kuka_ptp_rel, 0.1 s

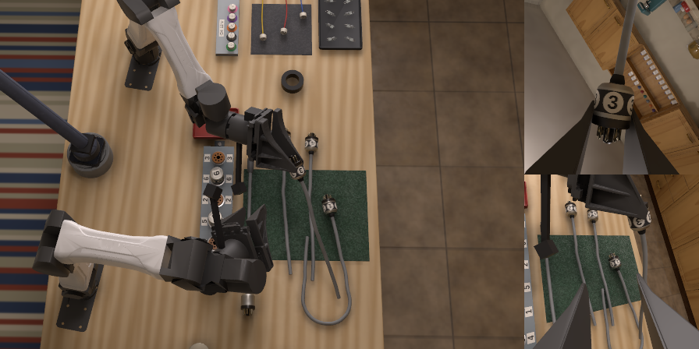R joints 1 5 82 63 46 83, 422 -146 1092, 35 70 -62, 82 9 56, 45. L joints 45 14 122 -63 119 28, 485 -28 1060, 94 -24 26, 35 73 -58, 30. Camera 523 -541 2390, -7 34 -94, 98 19 0

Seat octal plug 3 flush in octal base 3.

R: PTP_REL {A1 3.25, A2 -1.04, A3 0.20, A4 3.26, A5 1.50, A6 1.83}
L: PTP_REL {A1 -0.09, A2 -2.46, A3 3.06, A4 0.74, A5 3.69, A6 5.32}
L: GRIP(20.5)
